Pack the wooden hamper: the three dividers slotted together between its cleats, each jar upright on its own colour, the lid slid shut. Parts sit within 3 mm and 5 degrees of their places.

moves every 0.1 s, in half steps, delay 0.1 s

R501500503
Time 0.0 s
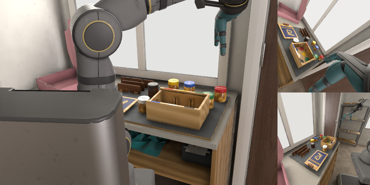C524 R553544420500600500516500599081t513490603i518589604m503590605e479521375

B502502495
B506507481
B512514463
B518520447
B522523438
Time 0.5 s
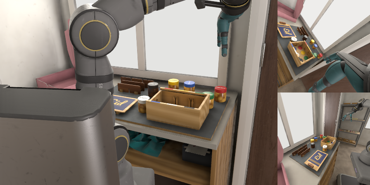C524 R554544418500600500523500597081t513490603i518589604m503590605e478521378

B523524434
B521523437
B518520446
B513514461
R503500499 B506507480
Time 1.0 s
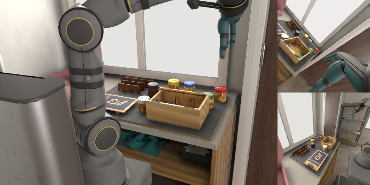C524 R554544413500600500543500590081t513490603i518589604m503590605e472521389

hold
hold
hold
hold
hold
hold
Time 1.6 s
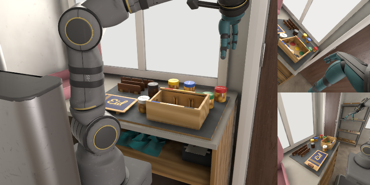C524 R554544412500600500545500589081t513490603i518589604m504590605e471521391

Ri501500500m501500500
Ri502500500
Rm502500500
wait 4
R492508519t500503501i500494501m500496500
R484516539t500509501i500488501m500491500
R472528569t500511501i500486501m500488500
R461538592t500512500i500488500m500488500
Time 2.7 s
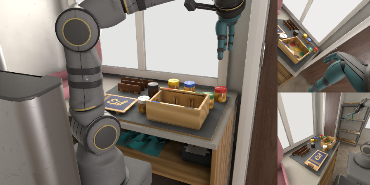C524 R553546415500600500545500589075t513495605i520580606m505584605e469521390

R453546610t500511500i500489500m500488500
R447550619t500512500i500489500m500488500
R446552623t500513500i500489500m500488500
R446552623t500512500i500488500m500488500
R448552623t500511500i500489500m500488500
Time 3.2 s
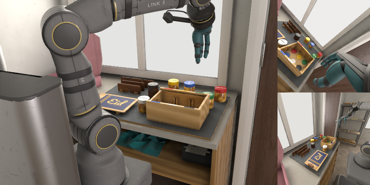C524 R541557441500600500545500589036t513514605i520561606m505564605e461522386

R448552622t500510500i500494500m500490500
R448554622t500505500i500496500m500495500
R447554621t500504500m500497500
R446554623t500502499i500497499m500498499
R446552623t501508498i500495499m500495499
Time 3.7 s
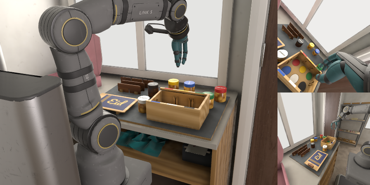C524 R531567464500600499545500589019t513523605i520554606m505555605e462522388

R448552622t500501500i500499500m500499500
R448552622t500505499i500498499m500498499
R448552622t499498501i500502501m500502501
R447552621i500502500
R447552621t500498501
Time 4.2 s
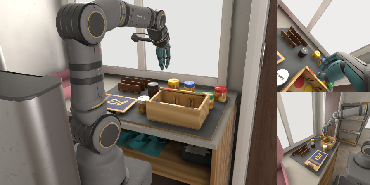C524 R519578490500600499545501589013t513527604i520552605m505553605e469521398

R447552621
R446552623
R448552623
R448554622
R449554620
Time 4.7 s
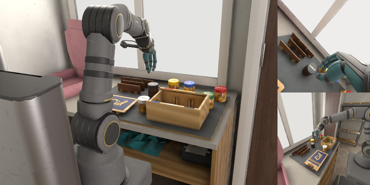C524 R506591518500600499545501589016t513525605i520554605m505554606e479526419

R449554620
R448552622
R450550618
R453548610
R464540589501502498500
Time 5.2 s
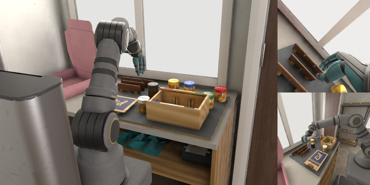C524 R496601541500600499545501589016t513525605i520554605m505554606e480537437

R476530566
R488516536
hold
R501500503502500501500
hold
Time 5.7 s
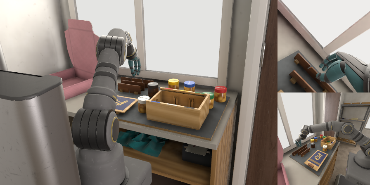C524 R491606552500600499546500589016t513525605i520554605m505554606e478550449

hold
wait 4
R504496500
hold
hold
hold
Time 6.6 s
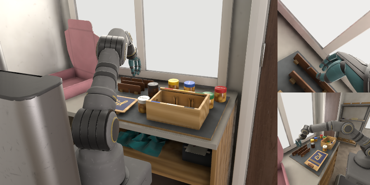C524 R492605552500600500546500589016t513525605i520554605m505554606e478550449

R508506501
R514514502500502500500
R514526502
R511534500
R504536500
R503530499
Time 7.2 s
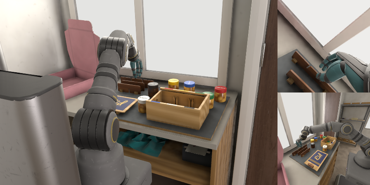C524 R494609552500600500547500588016t513525605i520554605m505554606e479551450

R503518499
hold
hold
R501500498
hold
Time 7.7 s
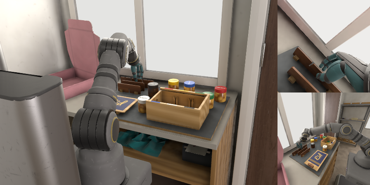C524 R494613552500600500547500588016t513525605i520554605m505554606e479552451

hold
R500482500
R500464500
R500452500
R500454500
R501468498
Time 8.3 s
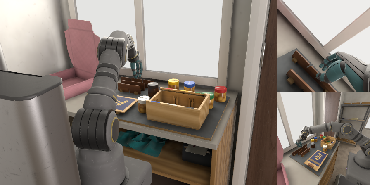C524 R494608552500600500547500588016t513525605i520554605m505554606e479551450

hold
hold
hold
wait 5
R500516500
R500534500
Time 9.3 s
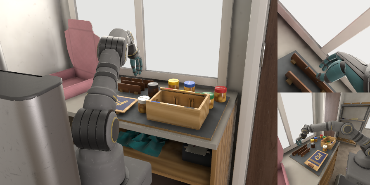C524 R493605552500600500547500588016t513525605i520554605m505554606e479551450

R500546500
R501546498
R501530498
hold
hold
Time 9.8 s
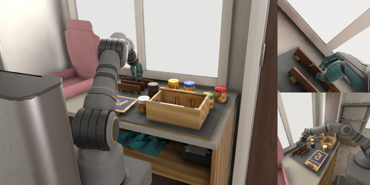C524 R493613552500600500547500588016t513525605i520554605m505554606e478552450

R503500499
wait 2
Rt500506500i500496501m500494500
Ri500496501
Rt500506500i500495500m500494500
Rt500506499i500493499m500494499
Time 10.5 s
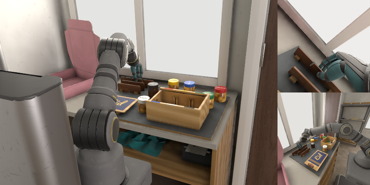C524 R493613552500600500547500588006t513530605i520550606m505548606e478552451

Rt500505500i500493500m500494500
Rt500505500i500494500m500495500
R501488498t500502499i500499499m500499499
R501472498t501506497i499498498m500498497
R506444491t501511495i499497497m499496496
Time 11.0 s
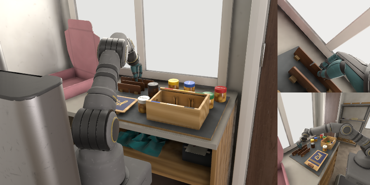C524 R493613552500600500547500588000t513532605i520545606m506545606e478552450

R512414477m499495497
R524402451i499495498
R537406424
R549426401
R557448387500500500500
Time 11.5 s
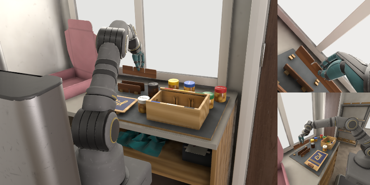C524 R498596544500600500547500588000t513534604i520546605m505545605e480543443

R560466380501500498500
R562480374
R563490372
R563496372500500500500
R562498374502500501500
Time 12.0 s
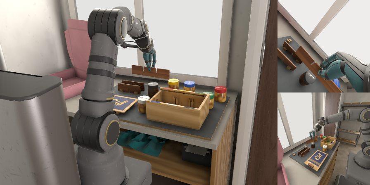C524 R510590518501600501547498588000t513534604i520545605m505545605e480527421

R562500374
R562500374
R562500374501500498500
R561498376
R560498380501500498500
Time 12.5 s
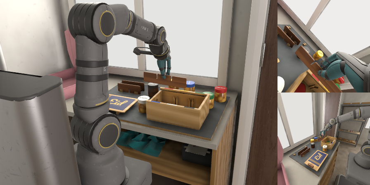C524 R523590492501600503547496588000t513534604i520545605m505545605e474522404

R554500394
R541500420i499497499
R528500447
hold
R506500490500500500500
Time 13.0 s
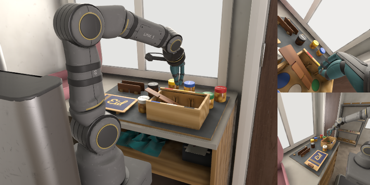C524 R533590473502600504547496588000t513537603i520544605m505543604e468521395

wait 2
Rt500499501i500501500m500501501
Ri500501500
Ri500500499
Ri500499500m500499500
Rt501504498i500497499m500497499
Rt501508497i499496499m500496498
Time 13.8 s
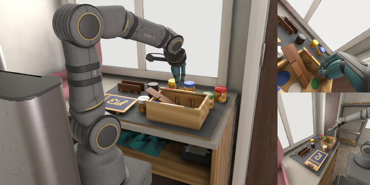C524 R533590472502600504547496588000t513536604i520545605m505544605e467521395

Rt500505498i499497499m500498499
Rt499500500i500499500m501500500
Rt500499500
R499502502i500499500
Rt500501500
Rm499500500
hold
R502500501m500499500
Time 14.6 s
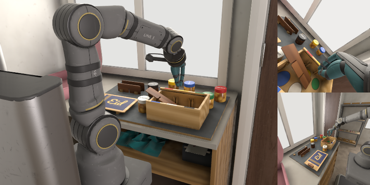C524 R533590473502600504547496588000t513536604i520544605m505543605e467521395

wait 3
Rt500502499
hold
R498508504503500508500t500498500i500502500m500503500
R495518507508500518500t499486502i502513502m500514502
R491530511512500529500t500476501i501520501m500523501
R488538514515500536500t500475501i501523500m500523500
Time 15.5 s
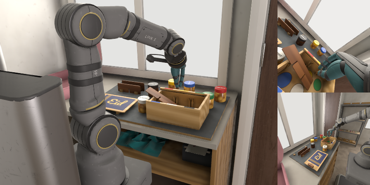C524 R532592473496600506547496588008t513530605i521550606m506550606e468521396

R485544516516502541500i499516499m499516499
R485546516518502542500t500491499i499509499
R485542516517502539500
R488536513516502535500
R492526510512500524500
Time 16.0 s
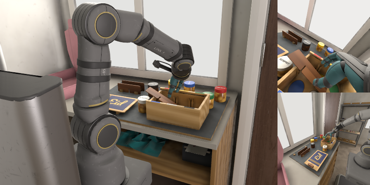C524 R528600477469593518548500588049t513509604i520570605m505570605e476522401

hold
hold
hold
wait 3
R497510503
R491520505
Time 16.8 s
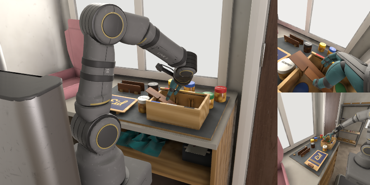C524 R526603478461590521548500588049t513508604i520570605m505570605e480523404

R486528507
R486530507499502502500
R486526507
R491522505
R494516504m501501500
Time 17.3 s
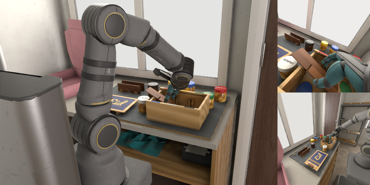C524 R524608479461590522549500587049t513508604i520570605m505570605e481523406

hold
hold
Rm500502499
hold
hold
Rm500502500
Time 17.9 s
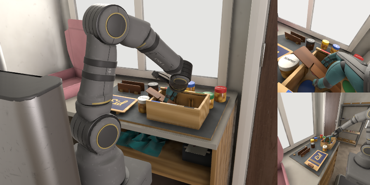C524 R523610479461589521549501587050t513508604i520570605m505571605e481523406

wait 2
Rt500505500i500496500m500497500
Rt500506500i500495500m500495500
Ri500495500
Rt500505500i500495500m500495500
Ri500495500m500495500
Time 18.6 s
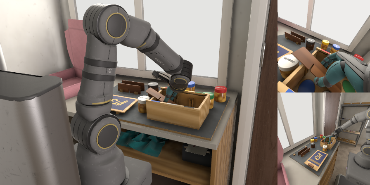C524 R523610479461589521549501587041t513513604i520566605m505567605e481523406

Rt500499500i499500500
Rt500502500i500499500m499500500
Rt500507499i499497499m500499499
Rt501512498i500495499m500497499
Ri499495499
R502494501t501511498i500494499m500495499
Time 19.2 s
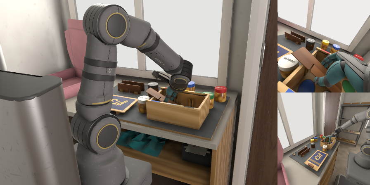C524 R523610479461589521549501587038t513514604i520565605m505565605e481523406

R502476501t501510499
R504452500501496498500
R510426496500486496500
R520416489497474492500
R530424484495462491500
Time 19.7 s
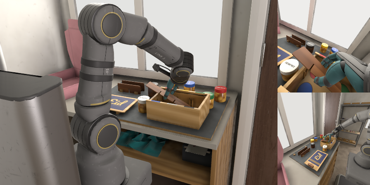C524 R525599479462590519543500590038t513514604i520564605m505565605e478522403

R534442481494456489500
R536460480494454487500
R536472480496452488500
R536480480499452487500
R536486480499452487500
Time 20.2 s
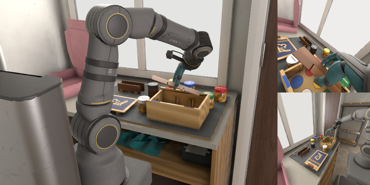C524 R531591474466594505515500599038t513514604i520564605m505565605e483523406

R534490479499452487500
R534492479501452487500
R534494479501452487500
R534496479503454486500
R532498480503452486500
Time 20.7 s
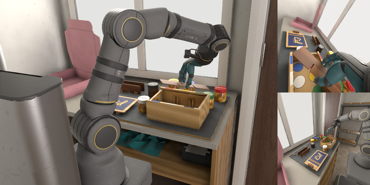C524 R540589469477597494476500597038t513514604i520564605m505565605e493528411

R532500480505452487500
R532500480505452489500
R532502480506452490500
R530504480507454488500
R530508480509454489500
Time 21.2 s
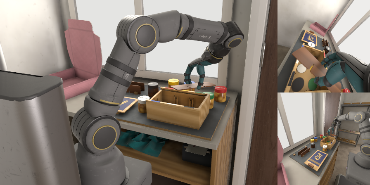C524 R546589465487599492447500585038t513514604i520564605m505565605e499531414

R530512480508454490500
R530516480508452490500
R526524483508452490500
R524532484510454491500
R518538488509460493500
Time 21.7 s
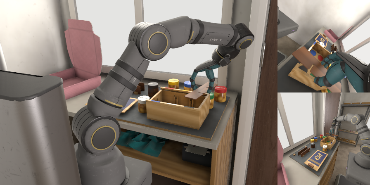C524 R553593461497600496419500559038t513514604i520564605m505565605e507538416

R512538492506470496500
R506524496503482497500
R501512498
hold
hold
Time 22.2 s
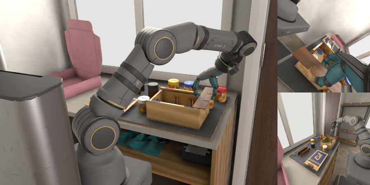C524 R554598460500600499412500547038t513514604i520564605m505565605e510540417

hold
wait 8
R497506501502504501500
R495514502503506499500
R497518503501506498500
R497518503501504498500
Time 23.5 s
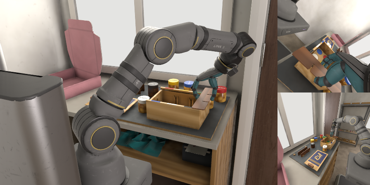C524 R554599460500600500413500549038t513514604i520564605m505565605e509540417

Rt502511498i498494499
hold
hold
hold
Rt500505500i500497500m500498500
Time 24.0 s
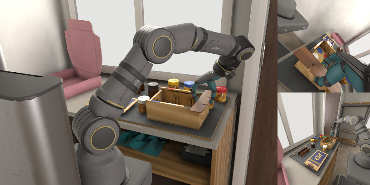C524 R553601460501600500413501550038t514514604i519564605m505565605e509539416

Rt499500500i501500500m501500500
Rt500499500i500501500m500501500
Rt500499500i500502500m500502500
Rt500498500i500502500m500503500
Rt500497500i500503500m500503500
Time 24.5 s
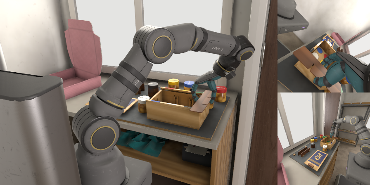C524 R553601460501600500413501550041t514512604i519566605m506566605e509539416

Rt500493500i500507500m500507500
Rm500505500
Rt499495500m500504500
hold
hold
Ri501500500
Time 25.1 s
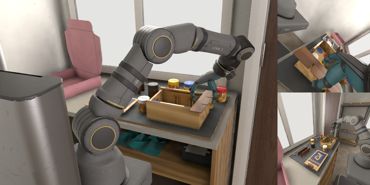C524 R553601460501600500413501550056t513505605i519573605m506573605e509539416

R500492500
R500474500
R500466500499508497500
R500470500496522494500
R499480502492536493500
R499484502491544490500
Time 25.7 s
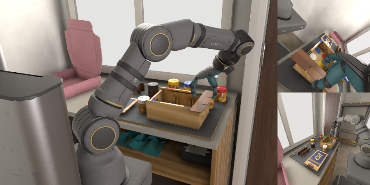C524 R554596460503600498419504559056t513505604i520573605m506573605e506536415

R499488502491548490500
R502488501491548490500
R502488501490548492500
R504488502490546492500
R504490502490546494500
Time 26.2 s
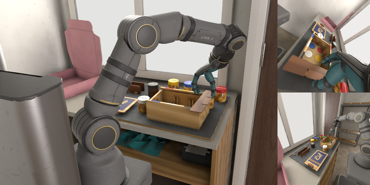C524 R554594460508599489444514582056t513505604i520573605m506573605e498531413

R504490500488546493500
R506490500487546495500
R507490499487548495500
R509492499486546497500
R509492499486546497500
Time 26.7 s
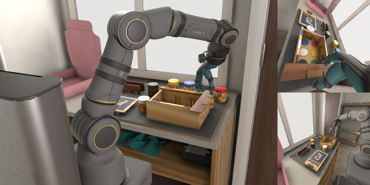C524 R555592460506597479473522594056t513505604i520573605m506573605e494528412

R509494499486546497500
R510494497487548499500
R512496498487548499500
R512496496487546501500
R514498497487546501500
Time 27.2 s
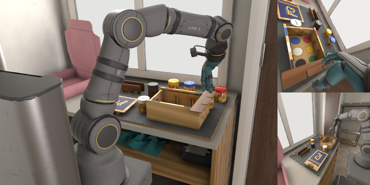C524 R557591459498595468506532595056t513505604i520573605m506573605e491527412

R514498497486546503500
R514498497488548504500
R512500496488546504500
R512502496488546504500
R513502494487546506500
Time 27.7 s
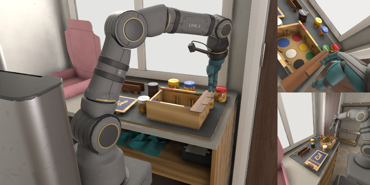C524 R559591458484591462536541584056t513505604i520573605m506573605e492528415

R512504496488548508500
R513506494488548508500
R512508496490546509500
R512508496490546509500
R510510496492546510500
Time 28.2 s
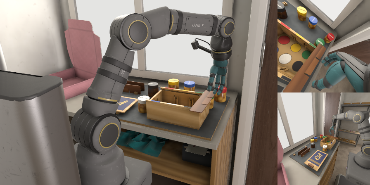C524 R561592457464586464561551561056t513505604i520573605m506573605e495532420

R508510497492546510500
R508510497492546510500
R508510497493546512500
R508510497493548512500
R507512494495548513500
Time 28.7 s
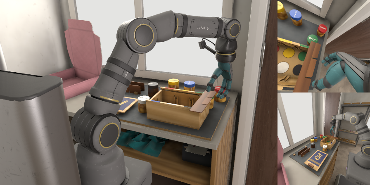C524 R562594457448581473572558538056t513505604i520573605m506573605e498535423

R504512495495548513500
R504512495497546512500
R504512495497546512500
R504512495499546513500
R504512495498546514500
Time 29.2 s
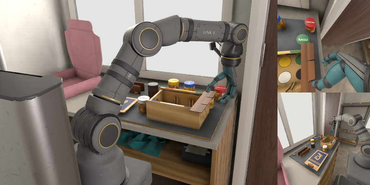C524 R562596456435575491575566510056t513505604i520573605m506573605e502538424

R504512495501546513500
R502512494501546513500
R500512494503548514500
R500512494503548514500
R502512494504546512500
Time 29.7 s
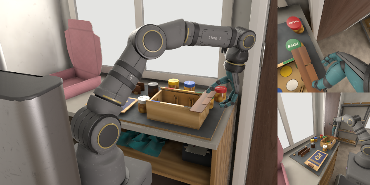C524 R563598456428568516566573486056t513505604i520573605m506573605e504540424

R502510496503536510500
R501506498502522505500
hold
hold
hold
